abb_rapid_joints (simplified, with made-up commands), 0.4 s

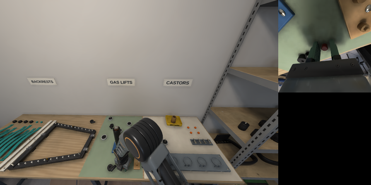R joints -46 39 118 0 22 68, 333 278 12, 1 0 -100, -38 -93 -1, 30. Torso joints 512. Base. Camera 31 169 766, 87 2 -49, 2 -100 0
MoveAbsJ [-45.7,39.0,118.2,-0.4,22.4,68.3], v10, fine, tool0;
g_MoveTo 30.1;
Set_torso [512.3];
Set_base [0.0,0.0,0.0];

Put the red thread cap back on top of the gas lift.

MoveAbsJ [-45.7,39.0,118.2,-0.4,22.4,67.9], v10, fine, tool0;
g_MoveTo 0.1;
